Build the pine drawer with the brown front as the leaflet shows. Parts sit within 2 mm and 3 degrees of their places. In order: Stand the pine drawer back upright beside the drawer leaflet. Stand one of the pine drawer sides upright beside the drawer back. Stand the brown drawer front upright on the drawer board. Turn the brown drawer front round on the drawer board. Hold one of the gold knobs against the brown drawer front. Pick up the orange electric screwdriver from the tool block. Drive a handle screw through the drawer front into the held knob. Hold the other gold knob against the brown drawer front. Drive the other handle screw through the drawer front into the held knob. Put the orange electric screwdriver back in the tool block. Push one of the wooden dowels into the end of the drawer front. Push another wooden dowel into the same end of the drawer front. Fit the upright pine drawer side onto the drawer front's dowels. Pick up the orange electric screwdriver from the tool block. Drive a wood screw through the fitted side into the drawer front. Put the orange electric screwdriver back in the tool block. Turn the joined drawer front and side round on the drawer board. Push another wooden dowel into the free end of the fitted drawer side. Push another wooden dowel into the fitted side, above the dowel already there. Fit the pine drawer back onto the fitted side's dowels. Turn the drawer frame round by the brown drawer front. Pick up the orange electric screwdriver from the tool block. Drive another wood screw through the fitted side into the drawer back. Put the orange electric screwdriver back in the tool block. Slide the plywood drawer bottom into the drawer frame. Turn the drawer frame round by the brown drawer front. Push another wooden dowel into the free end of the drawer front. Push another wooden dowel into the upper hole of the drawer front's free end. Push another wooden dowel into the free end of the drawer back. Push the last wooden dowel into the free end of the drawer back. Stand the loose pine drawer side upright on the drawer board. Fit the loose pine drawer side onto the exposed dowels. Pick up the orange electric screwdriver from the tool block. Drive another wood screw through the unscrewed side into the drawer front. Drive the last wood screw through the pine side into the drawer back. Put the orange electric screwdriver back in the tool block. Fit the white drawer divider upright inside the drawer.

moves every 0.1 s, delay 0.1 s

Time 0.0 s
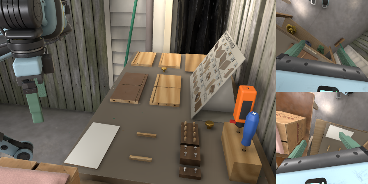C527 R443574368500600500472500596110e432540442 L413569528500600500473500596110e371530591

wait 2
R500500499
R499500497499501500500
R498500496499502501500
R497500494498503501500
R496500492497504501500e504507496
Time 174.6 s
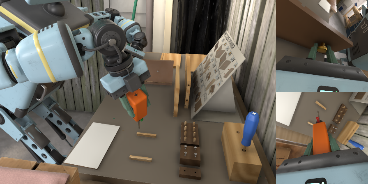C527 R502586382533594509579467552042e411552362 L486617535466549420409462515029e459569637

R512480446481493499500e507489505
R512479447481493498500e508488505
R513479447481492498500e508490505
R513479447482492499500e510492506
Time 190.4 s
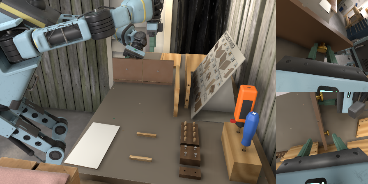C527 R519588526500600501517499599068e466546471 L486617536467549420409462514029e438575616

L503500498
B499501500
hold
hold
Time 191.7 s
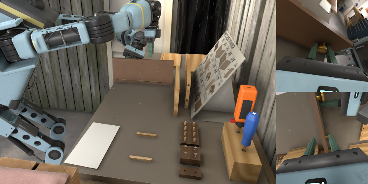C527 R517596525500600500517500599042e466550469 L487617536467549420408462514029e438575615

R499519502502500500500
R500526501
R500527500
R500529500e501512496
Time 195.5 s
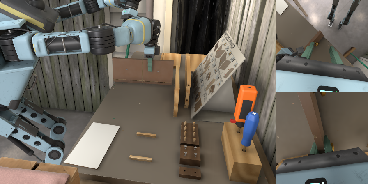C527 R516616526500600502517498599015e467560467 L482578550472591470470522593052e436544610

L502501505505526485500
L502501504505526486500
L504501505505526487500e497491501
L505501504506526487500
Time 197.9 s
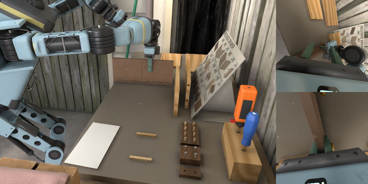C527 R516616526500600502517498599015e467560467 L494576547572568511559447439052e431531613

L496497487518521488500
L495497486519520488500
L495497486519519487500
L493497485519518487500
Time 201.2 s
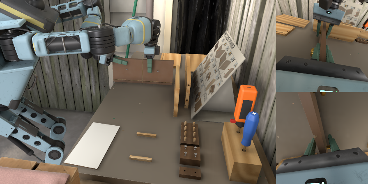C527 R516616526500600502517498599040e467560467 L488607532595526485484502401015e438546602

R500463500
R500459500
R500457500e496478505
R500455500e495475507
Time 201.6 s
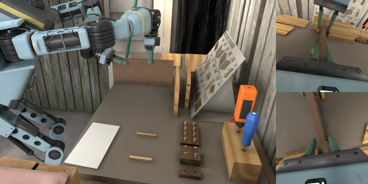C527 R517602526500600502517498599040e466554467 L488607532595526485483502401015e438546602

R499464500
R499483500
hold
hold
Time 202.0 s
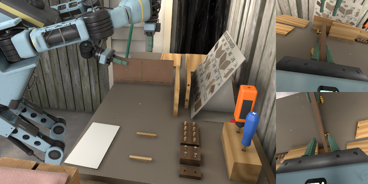C527 R516588526500600502517498599040e465546470 L488607532595526485483502401015e438546602

R500500500
L500500502 B500500499
L501500505 B498499497
L503500510501498500500 B497498494
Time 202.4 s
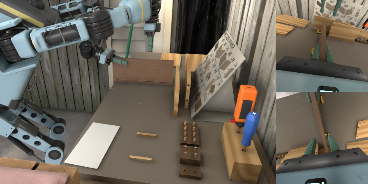C527 R516588526500600502517498599040e465546470 L488607532595526484483502401015e438546602

L503500515501497500500 B495496490
L504500520501497500500e497494510 B494495486
L505500523501496500500 B492494484
L506500525501496500500 B491494482
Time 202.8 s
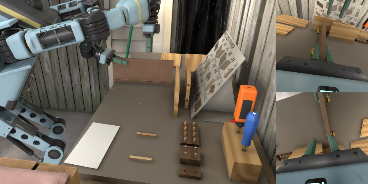C527 R514588518500600502520498598040e461546465 L488607532595526484483502401015e438545602

L506500528500496500500 B491493480
L506500530500495500500 B490493478
L507500530500495500500 B490492477
L507500530500495501500 B489492478
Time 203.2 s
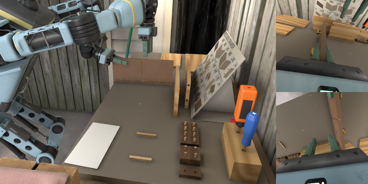C527 R510588504500600502526498597040e454546455 L488607532595526484483502401015e437544601

L507500529500496501500 B490493479
L506500527500497500500e495496516 B490493480
L505500525500497500500 B491494481
L505500522500497500500 B492494483
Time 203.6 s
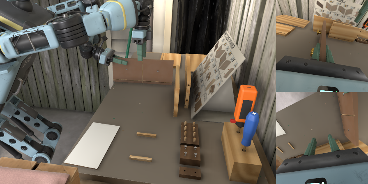C527 R504588491500600502532498595040e446546444 L488607532595526485483503401015e437543599

L504500518500497500500 B494495486
L503500514 B495496489
R501500500 L502500509500499501500 B497498492
L501500505 B498499496
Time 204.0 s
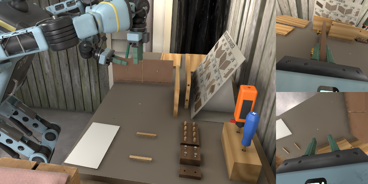C527 R501588482500600502536498593040e439546437 L487607531595526485483503401015e436542598

hold
hold
L500500500
hold
L500500500500500500500
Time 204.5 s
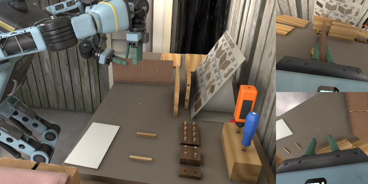C527 R500588481500600502536498593040e438546437 L487606531595526484483503401015e436542598

hold
hold
R486497484
R473495469
R467493460
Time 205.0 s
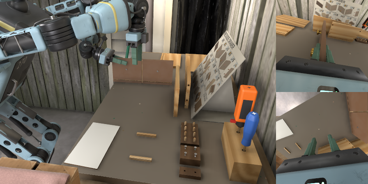C527 R498588479500600502536498593040e437546433 L487606531595526484483502401015e436542598

R466493461
R466493462e475496454
R467493463
R467493462
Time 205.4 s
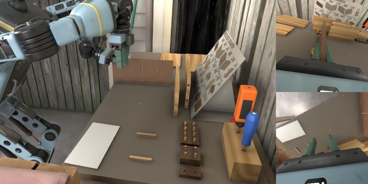C527 R484585463501600502536498593040e428546411 L487606531595526485483503401015e436542598

R466493462
R466493462
R467493462
R467493462
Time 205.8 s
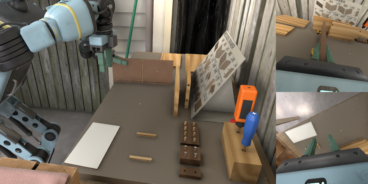C527 R469582447501600502536498593040e415547395 L487606531595526485483503401015e436542598

R467494462
R467494463e462504474
R467493463
R467493463
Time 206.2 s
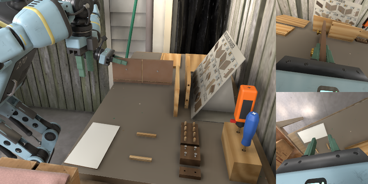C527 R455580431501600502536498593040e400549383 L487606531595526484483503401015e436542598

R467494462
R467494462
R470494465
R481496478
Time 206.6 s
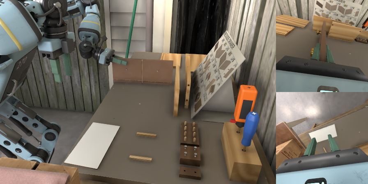C527 R441577415501600502536498593040e383554374 L487606531595526484483503401015e436542598

hold
hold
R501500501
hold
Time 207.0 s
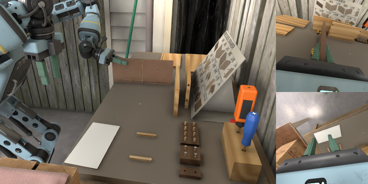C527 R436576409500600502536498593040e378556373 L487606531595526485483503401015e436542598

hold
L500489500e497497508
L500477499e495496515
L498468497500502499500
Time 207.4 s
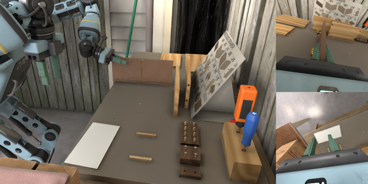C527 R436576409500600502536498593040e378556373 L487604531595528484483503401015e435542599

L495469493499504497500
L490480484499508498500
L485491477500512498500
L484498476500514498500
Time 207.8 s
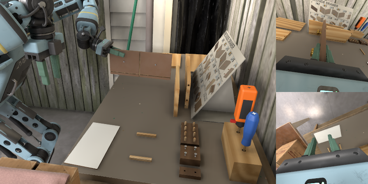C527 R436576409500600502536498593040e378556373 L484594526593528476474502403015e432537604

L486499478499514498500
L489498481499514499500
L491498484500514499500
L493498487500514499500e497506513
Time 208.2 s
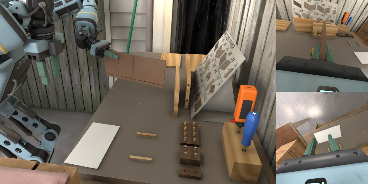C527 R436576409500600502536498593040e378556373 L478594517585528456454502411015e432537605

L495499489499514499500e498515518
L498498492499514498500
L500498495499514498500
L502499499499514499500
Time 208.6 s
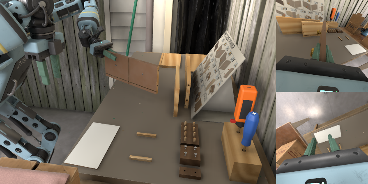C527 R436576410500600502536498593040e378556373 L477594513573528438435502424015e430540612

L504498501499513499500
L507497504499513499500
L509498507499514499500
L512498510499514499500
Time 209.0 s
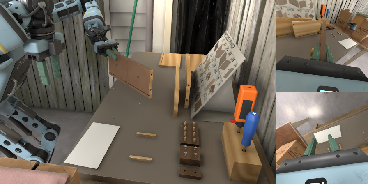C527 R436576409500600502536498593040e378556373 L479594513557529423420501440015e427543620

L514498513499513499500
L516498515499513499500
L518498518498513499500
L521498521498513499500
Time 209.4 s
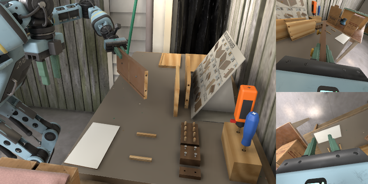C527 R436576409500600502536498593040e378556373 L485594519539530413409501460015e425554629

L524499525499513499500
L526498527498513499500
L526498528498513499500
L527500528498512499500
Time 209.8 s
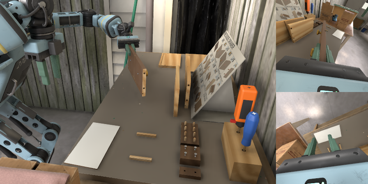C527 R436576409500600502536498593040e378556373 L495595530519530407402500480015e425569630

L526503527498510499500
L517510517498506499500
L507517506
L500521499
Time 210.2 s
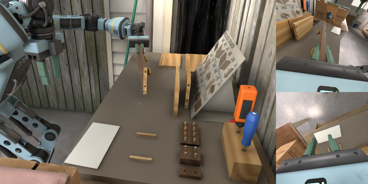C527 R436576410500600502536498593040e378556373 L504599540507530405400501493015e430574622

L499520499498500500500
L500515499
L500510499497500500500
hold
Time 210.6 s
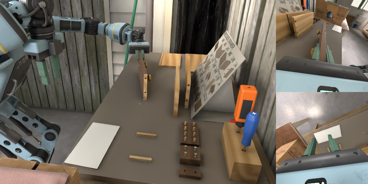C527 R436576410500600502536498593040e378556373 L504606539507528404400501493015e430579620

L499502500
hold
hold
R517512502499501498480
R534524504498501496500 L500501500
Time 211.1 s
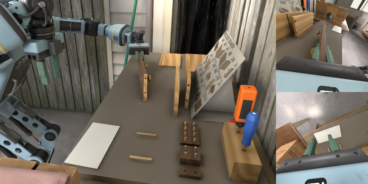C527 R436576409500600502536498593040e378556373 L504607539507527404400501493015e429581620

R541529505498500496500
R541528505498500495500
R540528505498500495500
R540529506498501495500e520499508
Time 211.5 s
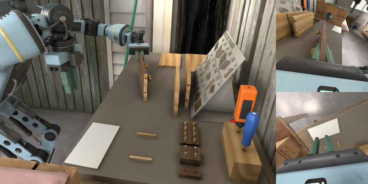C527 R451587411506600499537499593020e386556375 L504607539507527404400501492015e429581620

R541529506498501495500
R541528505498501495500
R541529505499500495500
R541528505499500494500
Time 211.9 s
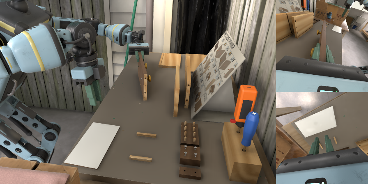C527 R468599413512599496538499593020e396557379 L504607539507527404400501493015e429581620

R541528505498500494500
R541528505498501495500
R541529506498501495500e526506518
R538526505498501495500e524505518
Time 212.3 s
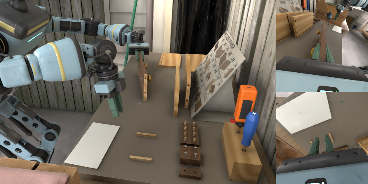C527 R486611415519598494538498592020e406560385 L504607539507527404400501493015e429581620

R524516503
R509506501
hold
hold
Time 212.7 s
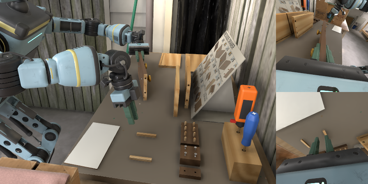C527 R496618417523597492539499592020e413562390 L504607539507527404400501493015e429581620

hold
hold
L499501501 B501499501
L498501501501501500500 B502497502
L498501501 B503496503
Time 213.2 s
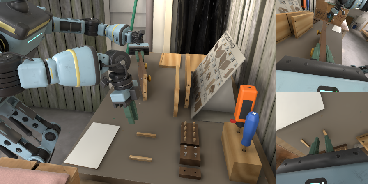C527 R496618417523597492539498592020e414562390 L504607539507527404400501493015e429581620

L497501501 B504495504
L496501501501501500500 B504494504
L496501501 B505493505
L496501501501501500500 B506493506
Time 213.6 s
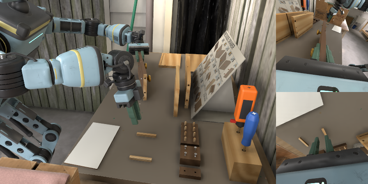C527 R499618416523597492538498593020e416562389 L504607539507527404400501493015e429581620

L495501500501502500500 B506492506
L495501501 B507491507
L494501501501502500500 B507490507
L494501501 B508489508
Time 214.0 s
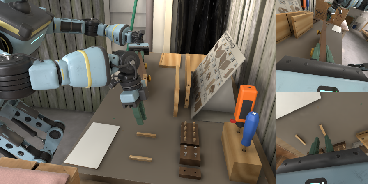C527 R504618416524597493536498593020e421562387 L504607539507527404400501493015e429581620

L493501501501502500500 B509488509
L492501501501502500500 B509488509
L493501501501502500500 B509488509
L492501501501502500500 B509488509
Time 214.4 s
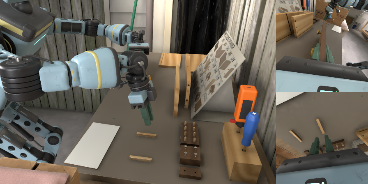C527 R510618415524597493533498594020e428562384 L504607539507527404400501493015e429581619

L492501501501502500500 B510487510
L491501501501502500500e498495504 B510486510
L492501501501502500500 B510486510
L492501500501502500500 B510486510
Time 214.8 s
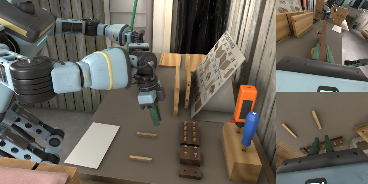C527 R518618414524597494531498595020e437562381 L504607539507527404400501493015e429581618

L491501500501502500500 B511487511
L491501500501502500500 B511487511
L492501501501502500500 B510487510
L492501502501502500500 B510487509
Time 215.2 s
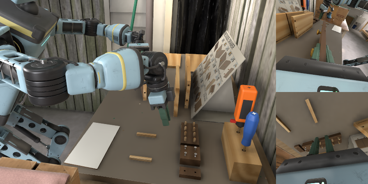C527 R525618415524597495528498596020e445562379 L504607539507527404400501493015e428580617

L492501501501502500500 B510487510
L493501501501502500500 B509487510
L493501501501502500500 B509488509
L493501501501502500500 B508489508
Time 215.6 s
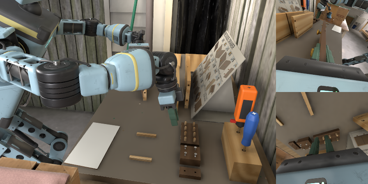C527 R532618414524597495525498597020e454562376 L504607539507527404400501493015e428580615

L494501500501502500500 B508489508
L494501500 B508490508
L494501500501502500500 B507491507
L495501500 B506491506
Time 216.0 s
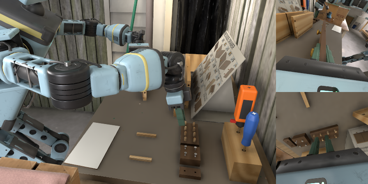C527 R538618414524597496522498597020e461562374 L504607539507527404400501493015e428580614

L495501500 B506492506
L496501499501501500500 B505493505
L497501500 B504494504
L497501500 B503495503
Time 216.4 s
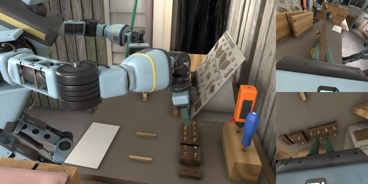C527 R542618414524597496521498598020e466562373 L504607539507527404400500493015e427580613

L498501500500501500500 B503497503
L499501499 B502498502
B501498501
hold
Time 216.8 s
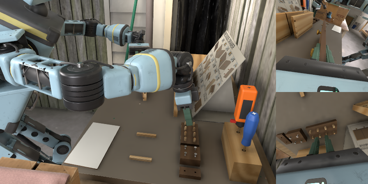C527 R544618415524597497520498598020e468562373 L504607539507527404400500493015e428580612

L500501499
L500501499
hold
hold
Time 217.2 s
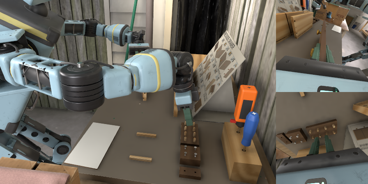C527 R544618414524597497520498598020e468562372 L504607538507527404400501493015e427580612

R500500503501512501500 L500499500499500500500
R500500506501523502500
R500500509501528502500
R500499508501528502500
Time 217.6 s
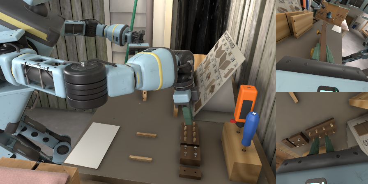C527 R544618416521597492541498591020e470562375 L504607538507527404400501493015e427580612

R500499508501528502500e510496516
R500500508501528502500
R500499508501528501500
R499499508500528501500
